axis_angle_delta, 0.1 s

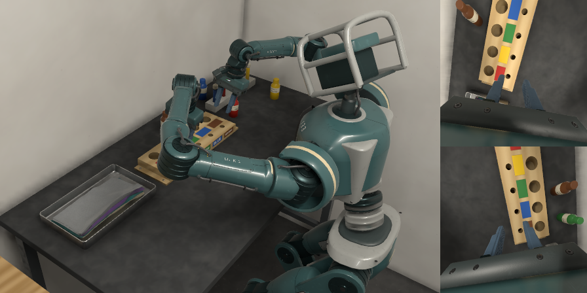R 478 -98 156, 17 19 -97, 99 -1 17, 39. L 486 119 160, 17 -20 -96, -98 1 -18, 38. Base. Camera -274 1146 1031, 42 -69 -58, -84 -54 4

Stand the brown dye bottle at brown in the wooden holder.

right position: 0.2 0.1 0.0; rotation: 0.31 -0.04 -0.95 1.6
left position: -0.4 0.4 0.0
base: 0.0 0.0 0.0
